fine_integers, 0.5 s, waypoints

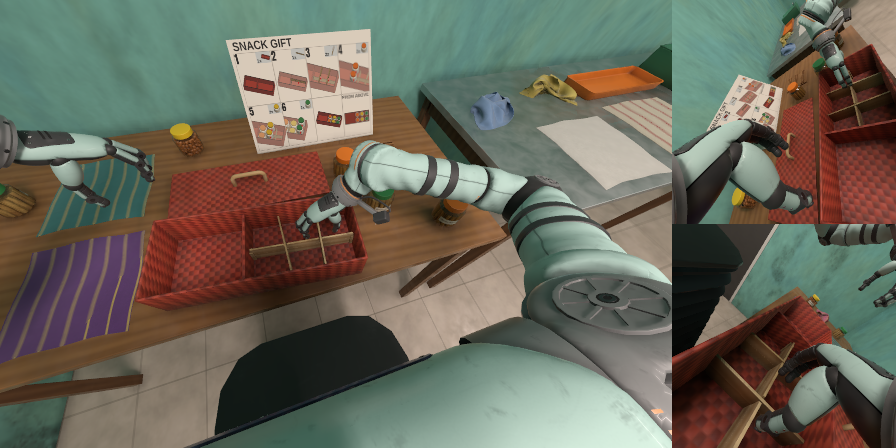R 378 -78 89, -2 5 -100, 7 100 5, 52, tips 12 5 105, 18 70 106, 3 70 105. L 451 220 252, 0 0 -100, -57 82 0, 56, tips 13 -5 104, 18 -74 105, 3 -73 105. Base. Head -17 52. Camera 134 -22 542, 48 -18 -86, -29 -96 4
37794,-7802,8861,-1113,-31207,-756,5236,1233,476,10480,1779,6979,10576,347,6965,10549,45106,22006,25242,-9366,29941,-24,5583,1267,-515,10429,1798,-7370,10550,334,-7346,10542,0,0,0,-2998,9016

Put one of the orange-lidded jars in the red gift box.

41423,-9943,13980,-1568,-31181,-609,7580,1237,-503,10504,1778,8407,10589,348,8397,10548,45099,22016,25228,-9368,29943,-31,5600,1266,-553,10404,1799,-7389,10549,338,-7365,10544,1,-5,0,-2994,9017
